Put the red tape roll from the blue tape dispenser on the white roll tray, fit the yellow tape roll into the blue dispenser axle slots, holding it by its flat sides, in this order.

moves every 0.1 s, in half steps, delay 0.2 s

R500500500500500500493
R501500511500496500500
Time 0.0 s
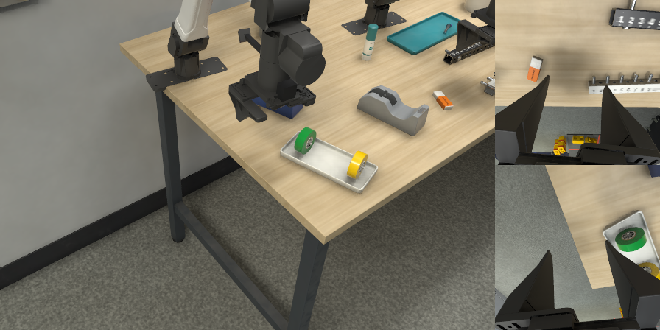C543 R511649447499600503588500548075 L641650519498600502588500548075

R506498528498492499494
R508498557498484499500
R511496588498476499493
R513498608498470499500
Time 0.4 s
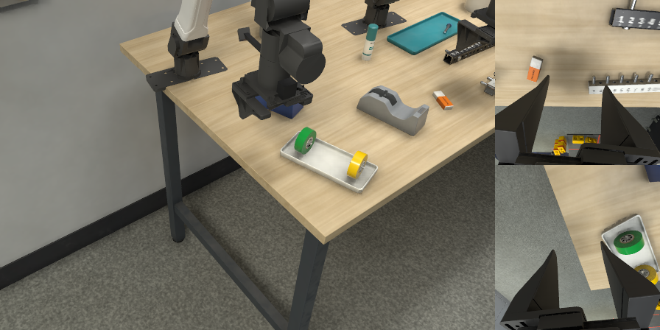C543 R512649451499600502586499551062 L641650519498600502588500548075

R513500618498468499493
R511504620498468499500
R509508623498468499494
R509510620497468500500
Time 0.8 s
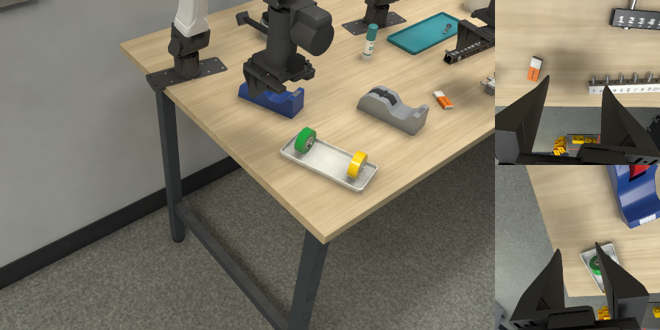C543 R515649470500600501575499566048 L641650519498600502588500548075

R508510617497468500500
R508510602497472500500
R505508583497478500500
R504506559497484500500
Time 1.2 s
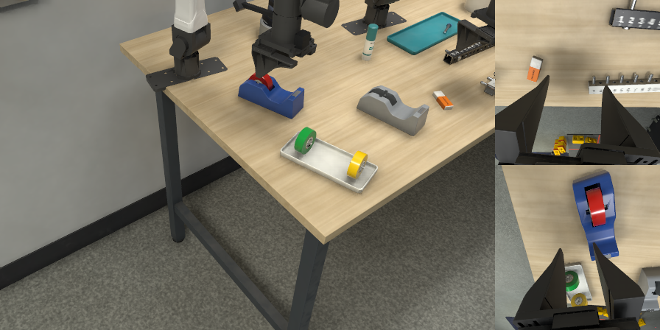C543 R516650487500600500562500578042 L641650519498600502588500548075

R501504537
R501502518
hold
hold
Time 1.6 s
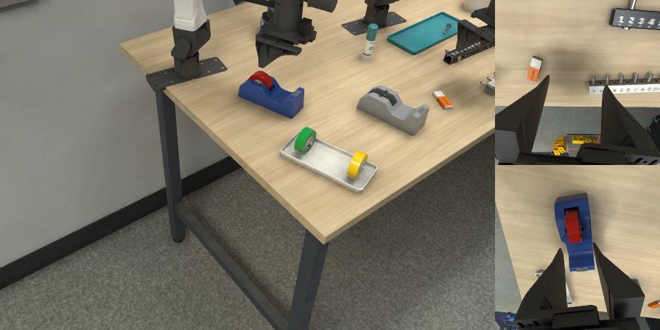C543 R517651497500600499555500583042 L641650519498600502588500548075

R497504500500500500500
R490518500504502498500
R484532497510504498500
R483544496511508499500
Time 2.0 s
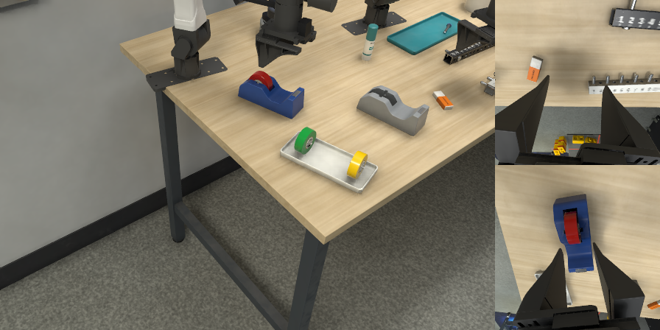C543 R517652497500600500556500583042 L641650519498600502588500548075

R488546496510508500500
R494538498507504501500
R498528499
hold
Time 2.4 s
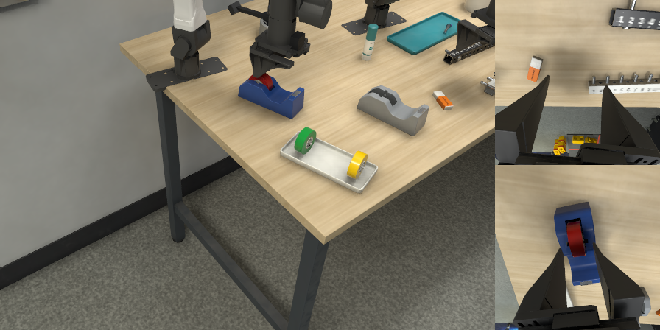C543 R515659497500600506559495581042 L641650519498600502588500548075

hold
hold
R498504499502500501460
R498504499502500501460
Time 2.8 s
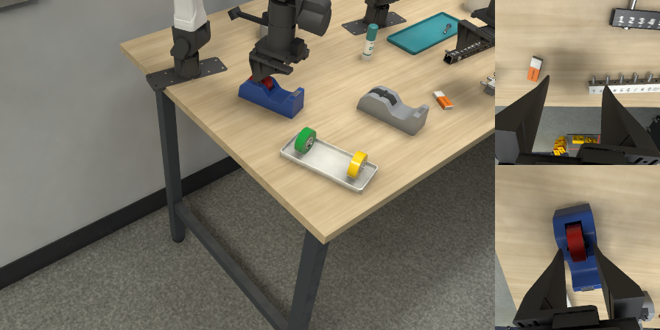C543 R515661497500600506559495581042 L641650519498600502588500548075

R500504500502500501462
hold
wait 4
R500484500501500498500
R503462500500498497500
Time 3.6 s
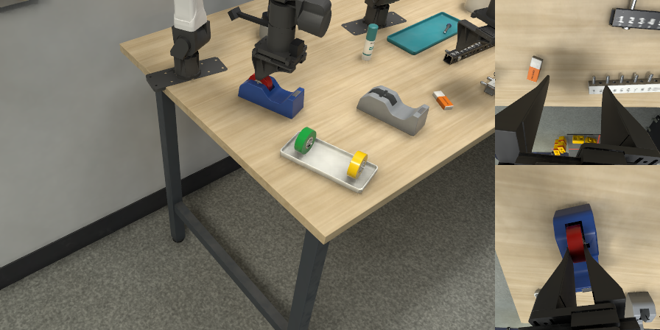C543 R514661497500600507559495580018 L641650519498600502588500548075

R506432499498492496500
R509414495498484496500
R514422476498474499500
R521444458497466500500
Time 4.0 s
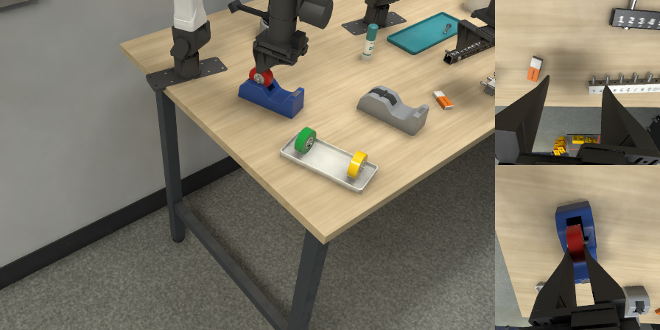C543 R515652496501600507556494583018 L641650519498600502588500548075

R528470446497460500500
R533488440497458500500
R537496435498456499500
R540498435498456499500
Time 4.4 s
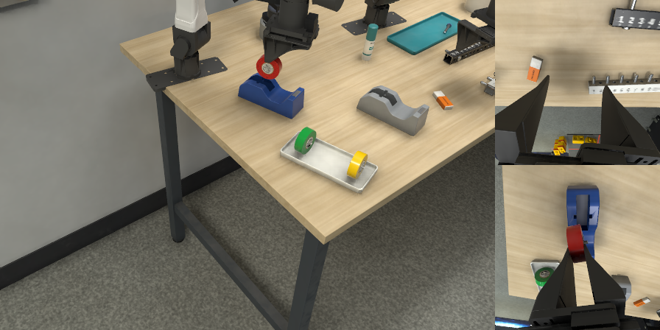C543 R519645489500600505537495593018 L641650519498600502588500548075

R538500433498456499500
R537500432498456499500
R537500432500456497500
R537498432498456496500
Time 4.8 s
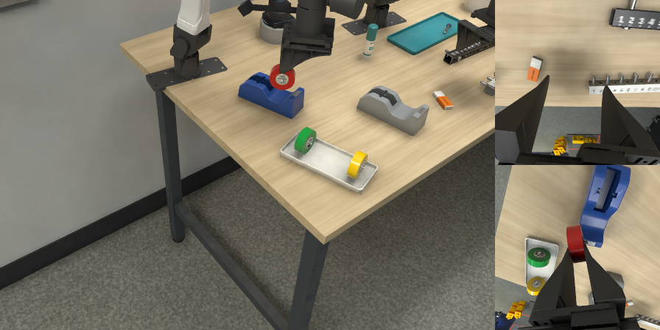C543 R526645478500600504512496599018 L641650519498600502588500548075

R538498433498456496500
R540498435495456496500
R540498435494458495500
R541500436491458492500
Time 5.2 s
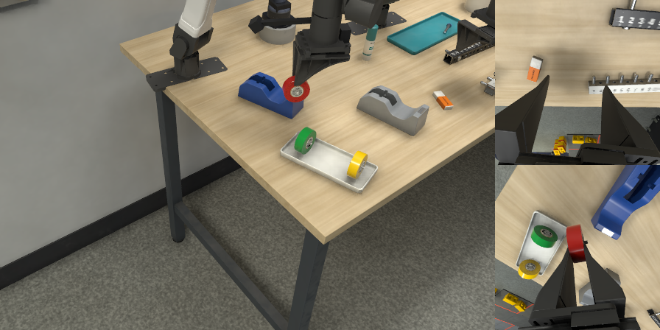C543 R533645467501600503486497599018 L641650519498600502588500548075

R540500437492458494500
R538500440493456497500
R539498439493456497500
R536500439493458497500
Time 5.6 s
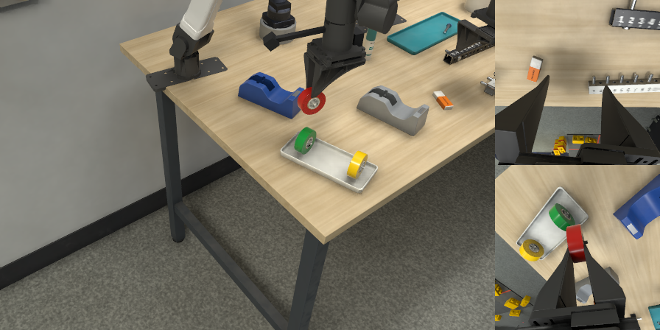C543 R540645456504600500462502592018 L641650519498600502588500548075

R533510440494458498500
R531522443497458500500
R528542453500456503500
R526558464505458504500
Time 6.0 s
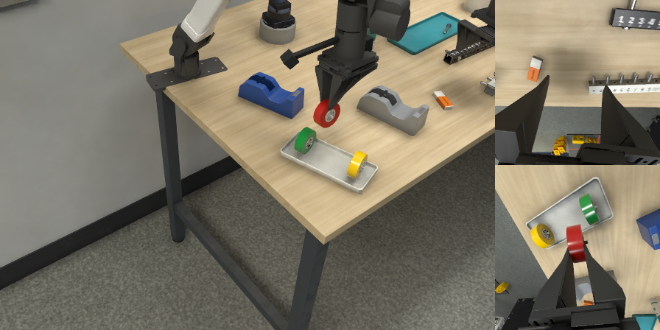C543 R545646448507600498443506582018 L641650519498600502588500548075

R519564477506464502500
R513564484506470502500
R506550492
R503536497503490503500
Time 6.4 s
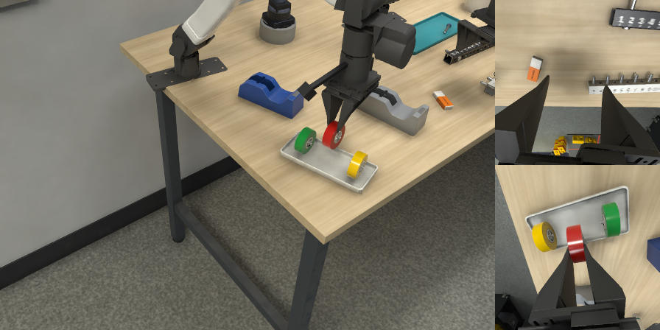C543 R549656442505600502424502565018 L641650519498600502588500548075

R500520497
hold
hold
R491514498500498500500
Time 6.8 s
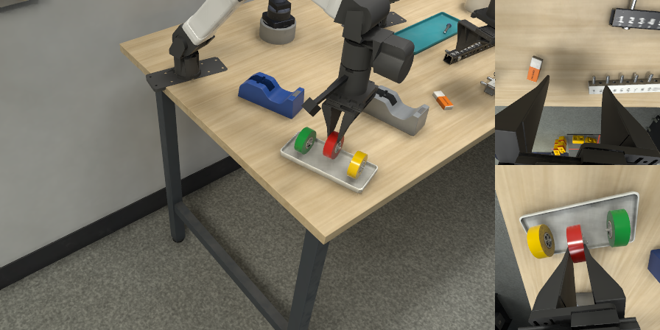C543 R549660442504600503421501562018 L641650519498600502588500548075

R487520497498498499500
R486522499
R494514498
R498506496
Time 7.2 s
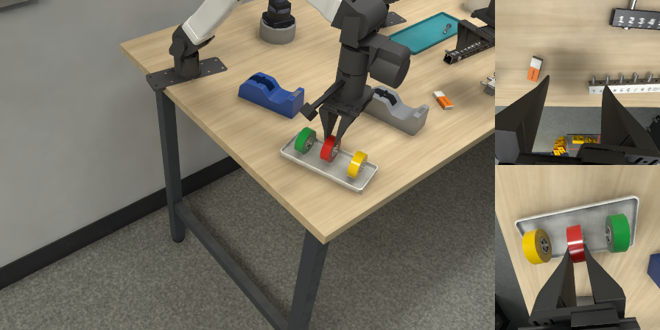C543 R548663442503600504421500561018 L641650519498600502588500548075

R498504496497500497525
hold
hold
hold
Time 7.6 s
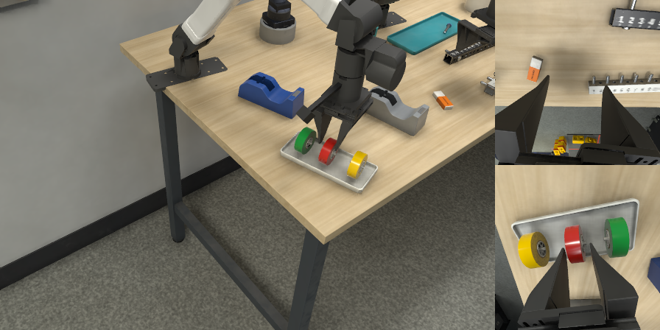C543 R547665442504600503421501561043 L641650519498600502588500548075

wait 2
R504478498
R510456498497498497500
R531444481490498497500
R552450465484498497504
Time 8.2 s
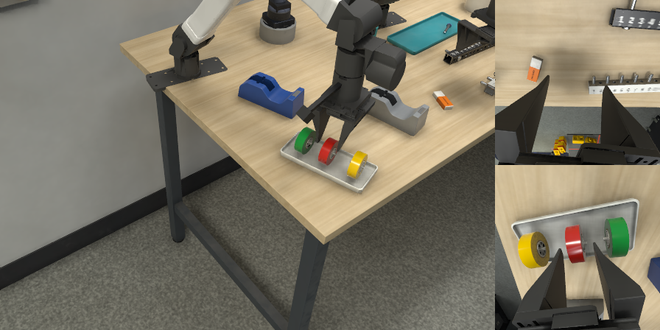C543 R548662442504600503421502561043 L641650519498600502588500548075

R565472457481498498500
R563498463484498497500
R542514477
R523520488496498499500
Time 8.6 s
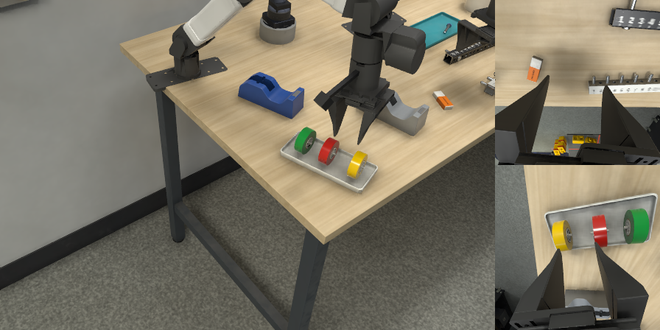C543 R558656436507599493420510559047 L641650519498600502588500548075

R509514495
hold
hold
hold
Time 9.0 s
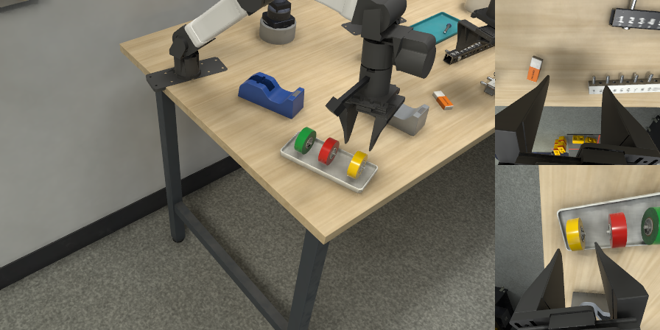C543 R560657434508599491420512559047 L641650519498600502588500548075

R500518500499498502500
R501526498499496502500
R501532498
R503528500498496499500
R504520501
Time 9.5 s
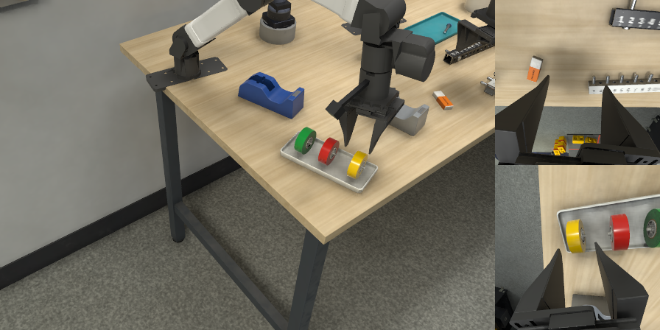C543 R560660434507599491419511558047 L641650519498600502588500548075

R503514503
hold
hold
hold
